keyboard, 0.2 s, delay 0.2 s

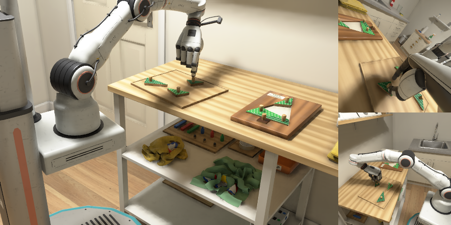R 118 566 1571, 0 100 -1, -20 -1 -98, 10, tips 21 44 177, 22 89 179, 9 62 105, -14 57 94, -30 56 84. Camera 639, 1 44 90, 100 -1 0

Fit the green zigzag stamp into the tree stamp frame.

> f10 x1
